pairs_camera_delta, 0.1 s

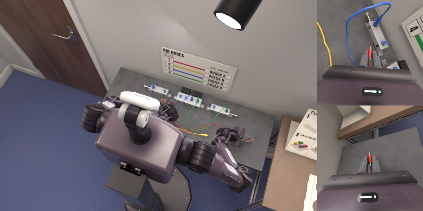R 528 197 1625, 82 20 53, -22 97 -2, 13. L 33 -23 1761, -20 -35 92, 70 -71 -12, 13. Base. Camera 1642, -6 -42 -90

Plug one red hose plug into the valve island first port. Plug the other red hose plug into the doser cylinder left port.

R: position x=-23 y=-22 z=-12 rotation rx=+13.1 ry=-5.3 rz=-2.3 grip=-13 | L: position x=+8 y=-10 z=-20 rotation rx=+2.4 ry=+10.6 rz=-7.3 grip=-13 | base forward=+0 left=+0 turn_left=+0.0
